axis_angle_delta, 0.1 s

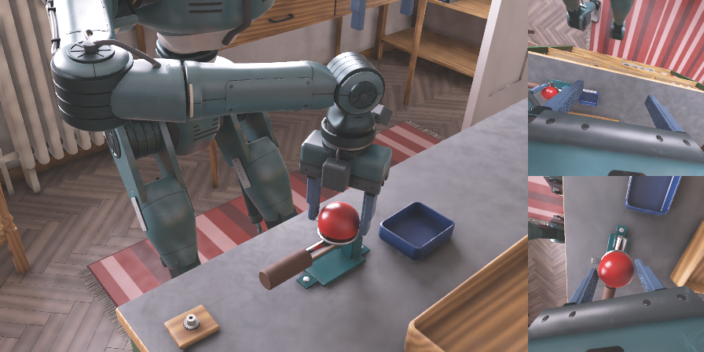R 483 -81 93, 0 0 -100, 90 43 0, 66. L 310 168 291, 0 0 -100, 0 100 0, 110. Base. Camera 896 -541 586, -65 51 -57, 62 79 0

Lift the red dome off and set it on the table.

right rotation: 0.00 0.00 -1.00 28.0
left position: 0.0 0.0 0.0
base: 0.0 0.0 0.0
